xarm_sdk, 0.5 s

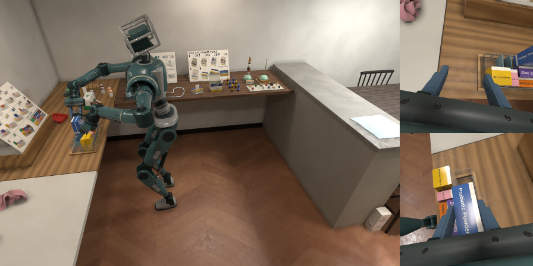R 499 100 970, 0 63 -78, 100 -1 0, 42. L 411 349 993, 63 -9 -77, -14 -99 0, 66. Base. Camera -55 1516 1776, -15 -80 -58, -98 17 1
right.set_servo_cartesian([498.5, 99.6, 969.8, -179.7, -39.1, 89.5])
right.set_gripper_position(327)
left.set_servo_cartesian([411.1, 348.7, 993.4, -179.7, -39.6, -8.5])
left.set_gripper_position(511)
base.move(0.0, 0.0, 0.0)

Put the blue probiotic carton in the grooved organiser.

right.set_servo_cartesian([497.6, 99.5, 956.4, -179.7, -39.1, 89.4])
right.set_gripper_position(250)
base.move(0.1, -0.2, 0.0)
